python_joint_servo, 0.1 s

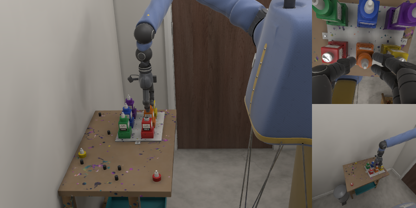R joints 117 43 -127 126 -64 6 -102, 614 -237 124, 0 0 -100, 0 -100 0, 35, tips 0 -29 176, 15 28 178, -15 28 178. Torso joints 723. Base. Camera 412 1325 946, 9 -88 -46, -100 -7 -6
arm.servo_j([2.045, 0.743, -2.223, 2.196, -1.123, 0.096, -1.781])
arm.gripper.move(0.035)
arm.move_thumb(0.000, -0.029, 0.176)
arm.move_index(0.015, 0.028, 0.178)
arm.move_middle(-0.015, 0.028, 0.178)
torso.move(0.723)
base.move(0.000, 0.000, 0.000)

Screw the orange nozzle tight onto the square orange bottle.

arm.servo_j([2.025, 0.755, -2.195, 2.196, -1.145, 0.091, -2.159])
arm.gripper.move(0.034)
arm.move_index(0.015, 0.027, 0.178)
arm.move_middle(-0.015, 0.027, 0.178)
